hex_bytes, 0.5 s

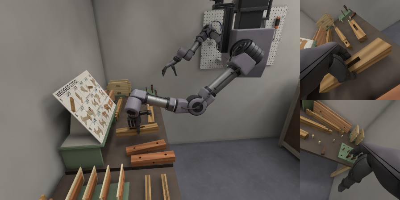R 162 389 1437, 0 100 0, -98 0 20, 96, tips 15 -12 123, 26 105 124, 5 106 125, -16 106 122, -40 102 103. L -101 543 803, 2 100 -4, 15 -4 -99, 38, tips 15 -19 124, 23 -72 126, 5 -72 126, -13 -72 122, -33 -72 109. Base. Camera 1416, -2 40 91, 100 5 0

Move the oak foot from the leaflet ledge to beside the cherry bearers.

8008008008008008000008008008008008008008008008008008008008008008007E893A93B88E7DA940C1580E7FE802800800800800800800800800800800800800800800800
